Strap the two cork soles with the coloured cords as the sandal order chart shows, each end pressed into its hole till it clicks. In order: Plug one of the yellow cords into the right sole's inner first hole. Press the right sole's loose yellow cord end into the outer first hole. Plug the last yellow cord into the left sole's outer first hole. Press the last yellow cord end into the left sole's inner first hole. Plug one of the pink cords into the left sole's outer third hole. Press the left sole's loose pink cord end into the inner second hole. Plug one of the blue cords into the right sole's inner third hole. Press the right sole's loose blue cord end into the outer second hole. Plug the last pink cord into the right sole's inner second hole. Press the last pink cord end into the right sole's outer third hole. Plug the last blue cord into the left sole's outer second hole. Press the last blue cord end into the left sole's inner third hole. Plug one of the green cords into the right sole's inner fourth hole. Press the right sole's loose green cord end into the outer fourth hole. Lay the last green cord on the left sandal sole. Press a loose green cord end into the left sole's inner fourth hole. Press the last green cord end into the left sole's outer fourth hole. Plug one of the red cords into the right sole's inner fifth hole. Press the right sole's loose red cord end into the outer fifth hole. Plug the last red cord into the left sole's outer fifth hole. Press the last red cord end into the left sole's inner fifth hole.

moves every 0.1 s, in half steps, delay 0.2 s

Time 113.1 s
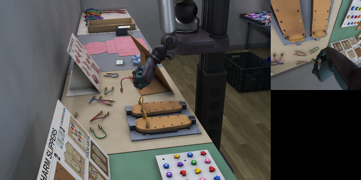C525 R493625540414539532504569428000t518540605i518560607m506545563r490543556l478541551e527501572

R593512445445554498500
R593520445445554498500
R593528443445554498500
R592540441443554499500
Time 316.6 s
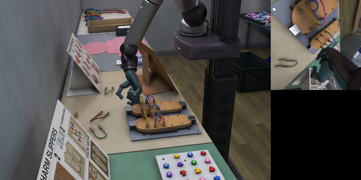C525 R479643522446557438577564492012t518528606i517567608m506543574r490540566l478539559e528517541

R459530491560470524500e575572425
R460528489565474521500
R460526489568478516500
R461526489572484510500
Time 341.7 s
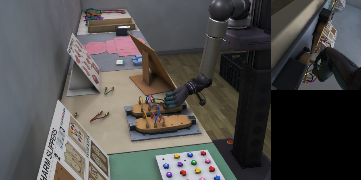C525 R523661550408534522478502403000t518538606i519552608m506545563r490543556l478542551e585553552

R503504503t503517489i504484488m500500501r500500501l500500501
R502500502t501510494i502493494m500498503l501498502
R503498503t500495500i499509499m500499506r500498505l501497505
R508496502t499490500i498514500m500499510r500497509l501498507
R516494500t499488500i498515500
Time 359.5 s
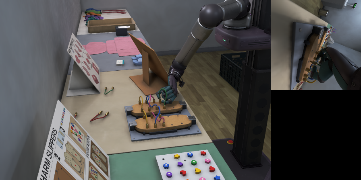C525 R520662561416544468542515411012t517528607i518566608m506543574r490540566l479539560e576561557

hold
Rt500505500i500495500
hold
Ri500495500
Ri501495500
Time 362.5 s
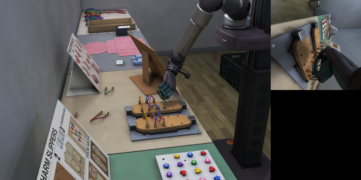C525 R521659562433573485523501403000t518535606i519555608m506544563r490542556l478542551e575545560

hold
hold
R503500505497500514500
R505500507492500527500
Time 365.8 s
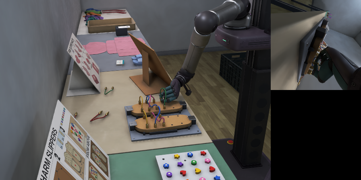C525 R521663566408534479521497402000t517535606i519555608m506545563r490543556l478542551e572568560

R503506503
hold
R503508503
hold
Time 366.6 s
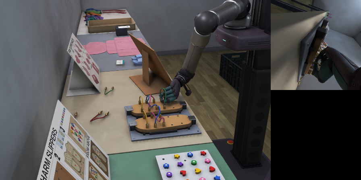C525 R521663566408534479521497402000t517535606i519555608m506545563r490543556l478542551e572568560

R500490502t500497500i500503500
R500484500t500495500i499504500e508490493
R498476500
R500474500t500498500
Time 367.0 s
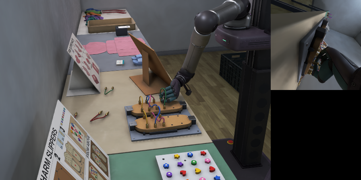C525 R521663566408534479521497402004t517533606i519558608m506545563r490543556l478542551e572568560

Rt501501500i500503500m500499505r500500503l500499501
R502488502m500499506r500498506l501498505
Rm500500506r500499504l500498504
Rt500505501i500495500m500499508r500498507l501498507
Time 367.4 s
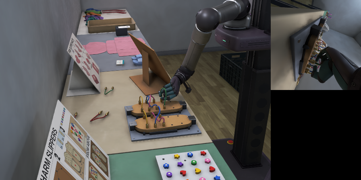C525 R521659566408534479521497402007t517531606i518562608m506544567r490543559l478541552e573565559

Rm500499506
Ri501495500
Rt500502500i501494500
Ri501495500
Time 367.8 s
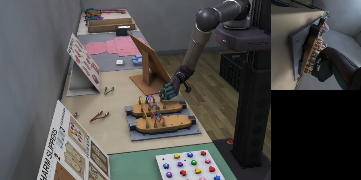C525 R521659566408534479521497402000t517536607i518558608m506543574r490541565l479539559e573564559

Rt500501499i500495499
Rt500497500i500494499
R502500502
Ri501495498
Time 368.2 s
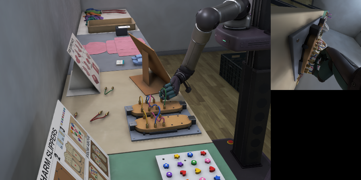C525 R521659566408534479521497402000t517535607i519553609m506543574r490541566l479539559e573564559

Rt501505498i501496497
Rt501514493i502490492m500500497r500500498l500501498
Rt502520488i504484487r500500497l501500497
Rt503520488i504483486m500500497l501500497
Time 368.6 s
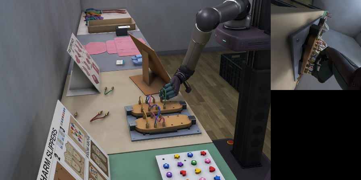C525 R521659566408534479521497402000t518535606i519551608m506543574r490541566l479539559e573564559

R504502501m500500497r500500497l501501498
R504504501i504483487m500500497r500500497l501501498
R504506501m500500497l500500498
R503506503m500500497r500500497l500500498
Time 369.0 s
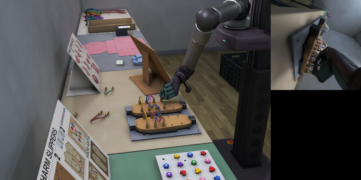C525 R521659566408534479521497402000t518537605i519550607m506543570r490541562l479540556e573565559

R503508503m500500497l500500498
R503510503m500500497r500501497l500501498
R503510503t503518489m500500497l500501498
R505512505r500501498
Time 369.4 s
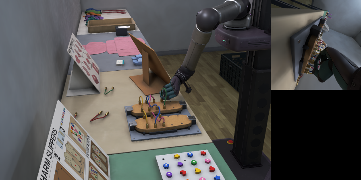C525 R521659566408534479521497402000t517538605i520550607m507544566r490541559l479540553e573565559

R505516505i504483487m500501498r500501498l500501499
R505518505t503518489
Rm500501499r500501499
hold
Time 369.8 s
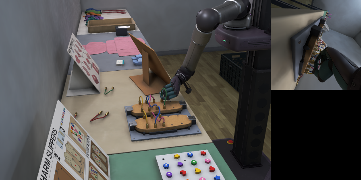C525 R521660566408533479521497402000t517539605i520550607m507544563r490542556l478541551e573566559

hold
R501508504r499501500
R502502502i504483487
R502496502t502512493i502489492m500500502r500500502l500500501
R502494502t501502499i500502498m500500504r500499504l500499503
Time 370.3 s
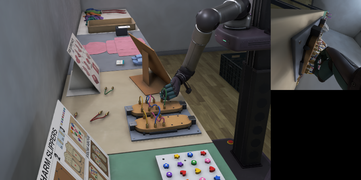C525 R521660566408534479521497402000t517539605i520550607m507545563r490543556l478541551e573565559

R502494502t500495501i498511501m500498508r501497507l501498507
R502494502t500493502i498512501m500499509r500498507
Rt501501500i500499500r500499506l501499505
Rt501510496i502488496m500500501r500500501l500500501
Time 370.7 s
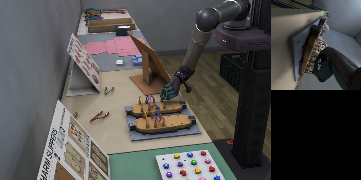C525 R521659566408535479521497402001t517535606i518559607m507543570r490540563l479540557e573564559

Rt502517492i503482492m500500497r500500497l500500497
Rt500499501i500497501m499500501r500500501l500500501
Rt500504498i500496498m499500501r500500501l500500501
Rt501512493i502489493m500500499r500501499l501500500
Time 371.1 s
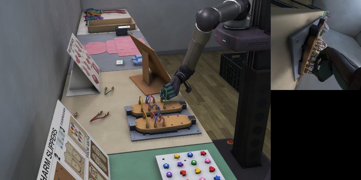C525 R521659566408534479521497402000t518539605i520553607m507543571r490540563l479539557e573564559

R502500502t502520487i504483487m500500497r500500497l501500497
R502502502i504483488m500500497r500500497
R502506502m500500497r500500497l501500498
R503506503m500500497r500500497l500500498
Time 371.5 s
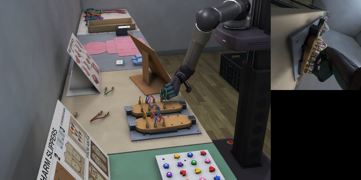C525 R521659566408534479521497402000t518539605i519552607m506543570r490540562l479539557e573564559

R503508503m500500497l500500498
R503508503m500500497r500501497l500500498
R503510503m500500497l500501498
R505512503l500501498
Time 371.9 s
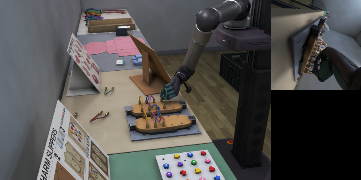C525 R521659566408534479521497402000t518539605i519552607m506543567r490540559l479539554e573565559

R505514503m500501498r499501498
R505516503t503518488l500501499
R505518503r499501499l500501499
Rm500501499r500501499
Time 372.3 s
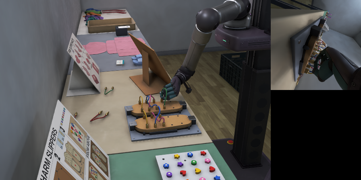C525 R521659566408534479521497402000t518539605i519552607m506544564r490542557l479540552e573565559

R505518505l500501499
hold
Rr500501500
hold
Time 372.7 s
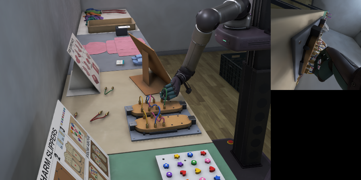C525 R521660566408533479521497402000t517540605i519552607m506545562r490543556l478542551e573566559

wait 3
R501508504
R498502502
R498498502t502512492i502489493m500500502r500499502l500499501
R498494502t500502498i500500498m500499507r500499503l501498505
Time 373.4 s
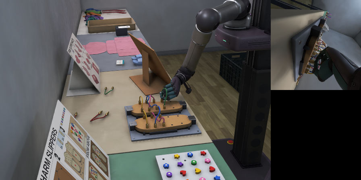C525 R521660566408534479521497402000t518540605i519552607m506545562r490543556l478542551e573565559

Rt500494501i499508501m500500508r500498508l501498506
Rt499493501i498509501m500498508r500498507l501498507
R502498502t500492502i499509502
Rt500503501i500497501m500499504r500499503
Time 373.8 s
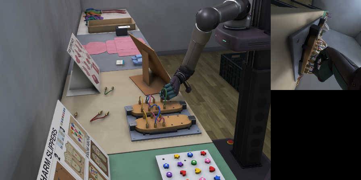C525 R521659566409535479521497402000t518539605i519555606m506544568r490542560l478540555e573564559

Rt500504500i500496500l500500501
Ri500495500
R502498502t500502500i501495500
Ri501495500
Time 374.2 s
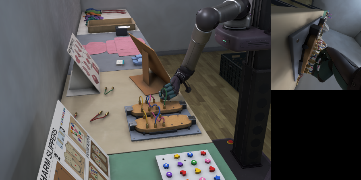C525 R521659566408534479521497402000t517536607i518558608m506543574r490540566l479539559e573564559

Ri501495500
Rt500503500i500494499
Rt500504499
Rt500503499i500498499
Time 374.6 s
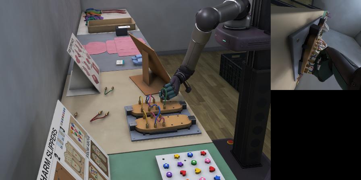C525 R521659566408534479521497402000t517537607i519554609m506543574r490540566l478539559e573564559

Rt501509495i502491494m500500499r500500499l500500499
Rt503516490i504484489m500500497r500500497l501500497
Rt504521485i505480484
R502500502t503521486m500500497r500500497
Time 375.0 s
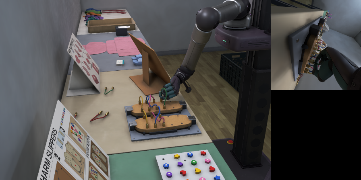C525 R521659566408534479521497402000t517537608i519553609m507543574r490540566l478539559e573564559

R502504502m500500497r500500497l501501497
R503506503t503520487m500500497
R503506503i504481486m500500497r500500497
R503508503m500500497r500500497l500500498
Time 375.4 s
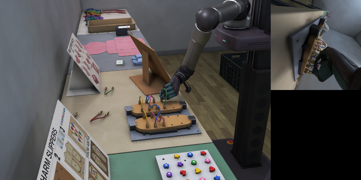C525 R521659566408534479521497402000t518538606i519552608m507543570r490540561l479540555e573565559

R503508503m500500497l500500498
R505510503m500500497r500501498
R505512505m500500497l500501499
R505514505m500501498l500501499
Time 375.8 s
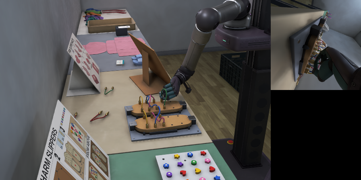C525 R521659565408534479521497402000t518538606i519552608m507543566r490540558l479540553e573565559

R503516505m500501498r499501499
R503516505m500501499l500501499
Rm500501499r499501499
Rr500501499
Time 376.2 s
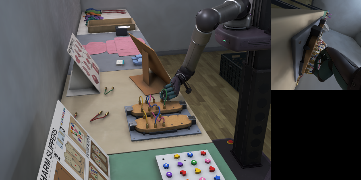C525 R521660566408534479521497402000t518538606i519552608m507544563r490541557l479541552e573566559

Rr500502499
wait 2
R503508503t503518489i504483488m500500501
R503500503t501509494i501493494m500499505r500498503l501498502
R505498503t500495500i499509499m500498509r500499505l501498506
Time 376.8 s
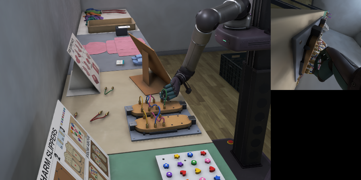C525 R521660566408534479521497402000t517538606i519552608m507545563r490543556l478542551e573566559

R509498504t500490502i498513500m500499506r500498506l500498505
R520498504t500488503i498514501
R529494507t500491502i499508501m499500502r500500502l500500502
R529496508t500497499i500502500m499500504r500500502
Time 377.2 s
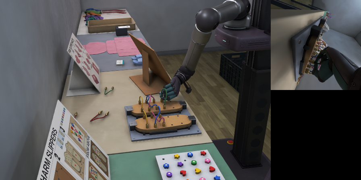C525 R521660566409535479521497402002t517535606i518559607m507543570r490541561l479539556e573565559

R525494508500500498500t500500499r500500502l501500502
R517476506506500483500r500500502
R513456505510500465500r500500502l500500502
R513450505514498448500
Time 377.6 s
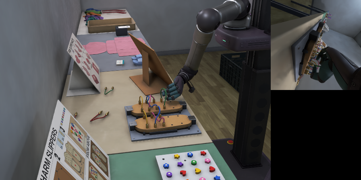C525 R526659567409535479521497402013t517527607i518567608m506543574r490541564l479539558e574564558

R515456507515500440500r500499501l500500501e523376507
R515464507516500436500e521384515
R512470509517500440500e518398518
R508478508514500456500e513430517
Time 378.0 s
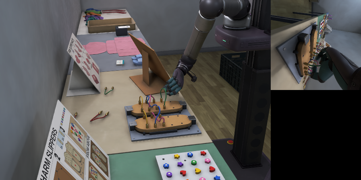C525 R529653567423561482521499402013t517527607i518567608m506543574r490540566l478539560e578543559

hold
hold
hold
hold
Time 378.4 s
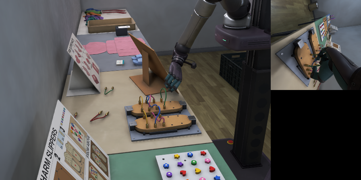C525 R531651568439578487521500402012t517528607i518567608m506543574r490540566l479539560e579535561

R492484510495520493500
R480470516493540486500
R474464517492556480500
R475470513493562478500
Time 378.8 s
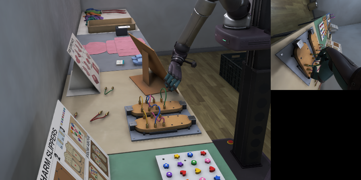C525 R529649569441581492512498401012t517528607i518567608m506543574r490540566l479539560e579532562

R478480505493564478500
R482486500493564478500
R487492495491564477500e525464506
R487494493491564477500
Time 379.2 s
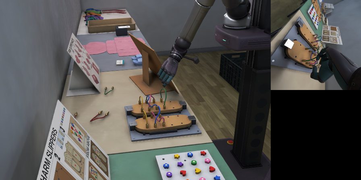C525 R525645571453588507475495403012t517528607i518567608m506543574r490540566l479539560e582522566

R490500488493564478500
R491506484493564478500
R495516476493564478500
R498520471492560480500
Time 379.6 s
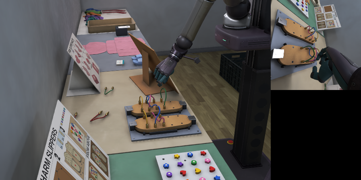C525 R524645570470594518441496419012t517528607i518567608m506543574r490540566l479539560e586518567

R501516476495542487500
R503508486497522493500
hold
R502500502500502500500
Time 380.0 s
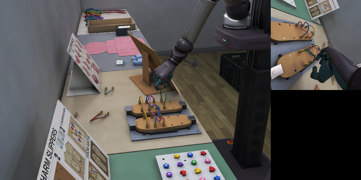C525 R524648566484596521422500438012t517528607i518567608m506543574r490540566l479539560e588518565

hold
hold
R498530508
R493558511t500504500i500496500
R493568515t500504498i500496498l500500499
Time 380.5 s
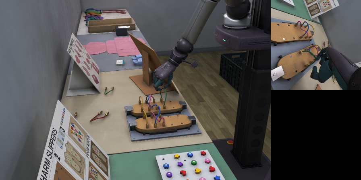C525 R524649566485597521420500440012t517528607i518567608m506543574r490540566l479539560e588518564

R493556513t500503500i500497500l501500500
R496536509t501504498i501496498m500500499r500500499l500500499
R498524508t500500501i500499501m500500501r500500501l500500501
Rt501503499i501496499m500500499r500500499l500500499
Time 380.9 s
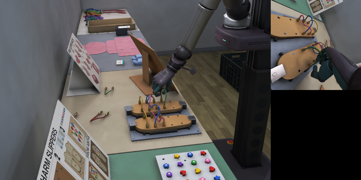C525 R523659567485597521420501439007t517531606i518563607m506543574r490540566l479539559e583529561

Rt500498501i500501501m500500501r500500501l500500501
hold
R502500502t500503501i500496501
Ri500496500
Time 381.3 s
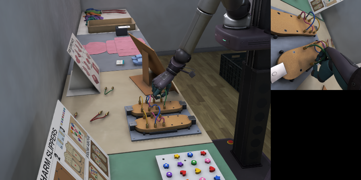C525 R522661568484597521420500439006t518532606i518562607m506543574r490540566l478539560e582530561

Ri500495500
Rt499503500i500495500
hold
Ri501495500
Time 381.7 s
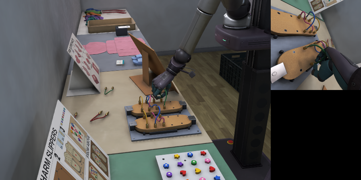C525 R522661568484597521420500439000t518536607i518558608m506543574r490540566l478539560e582530561

Rt500502499i501495499
Rt500498499i500499499
Rt501504497i501495497m500500499r500500499l501500499
R502502502m500501498r500501498l501500498
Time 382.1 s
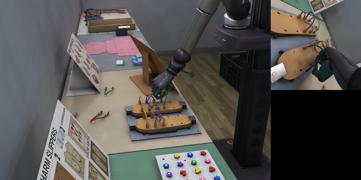C525 R522661568484597521420500439000t517536607i519554609m506543574r490540566l478539560e582530561

R503504503
R503506503m500500498r500501498l500500498
R505508505r500500498
R505510505
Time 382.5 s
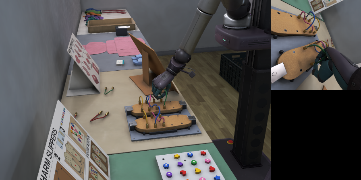C525 R522662568484597521420500439000t518536606i519554608m506544572r490541564l479539558e582531561

R505512507m500500499
R507514508
R507514508
R507516506
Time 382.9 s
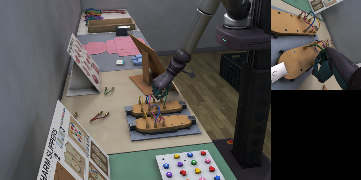C525 R522662568484597521420500439000t517536606i519554607m506544571r490541563l479539557e582531561

R505518505
R505520505
hold
hold
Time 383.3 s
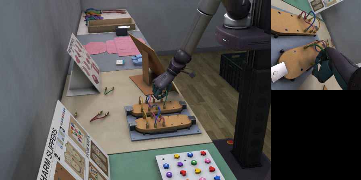C525 R523662568484597520420500439000t517535605i520554606m506544571r490541563l479539557e582531560

R502510502
R500502500
R500496500t501503500i500498501r500500501
R502490502t501500500i499504501m500500502r500500502l500500501
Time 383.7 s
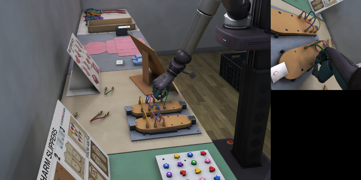C525 R523663568484597520420500439000t517535606i520554606m506544571r490541563l479539557e582532560

R502490502t501497501i499507501l500500502
Rt500496500i498508500m500500502r500500502
Rt500497500i499505500m500500502
hold
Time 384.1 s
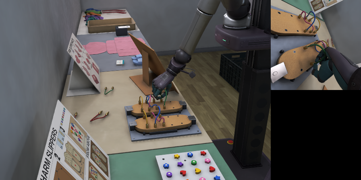C525 R522662568484597521420500439003t518534607i518560608m506544573r490540565l479539559e582530561

Rt500505500i501495500
hold
hold
Ri500495500
